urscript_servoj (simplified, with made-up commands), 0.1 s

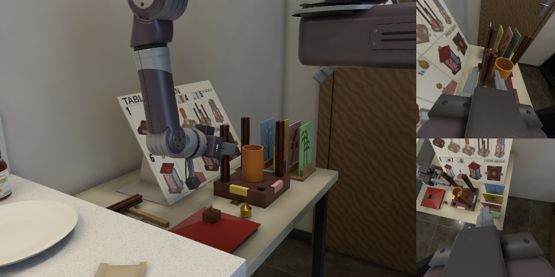R joints 26 20 44 135 -48 -53 -20, 324 -168 288, 54 40 -74, 59 -81 -1, 0. L joints 25 91 7 89 -97 -70 -7, 402 116 129, 25 -91 -32, -96 -26 0, 33. Torso joints 910. Base. Camera -243 681 387, 75 -60 -26, -63 -78 -3
right: servoj([0.4472, 0.3420, 0.7744, 2.3492, -0.8380, -0.9231, -0.3528])
right: rq_move(255)
left: servoj([0.4285, 1.5823, 0.1278, 1.5509, -1.6893, -1.2235, -0.1261])
left: rq_move(165)
set_torso([0.910])
set_base([0.000, 0.000, 0.0000])

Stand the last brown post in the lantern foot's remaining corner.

right: servoj([0.4464, 0.3428, 0.7752, 2.3482, -0.8369, -0.9236, -0.3533])
right: rq_move(254)
left: servoj([0.4614, 1.5290, 0.1332, 1.5978, -1.7225, -1.2196, -0.1239])
set_base([0.000, 0.000, -0.0001])
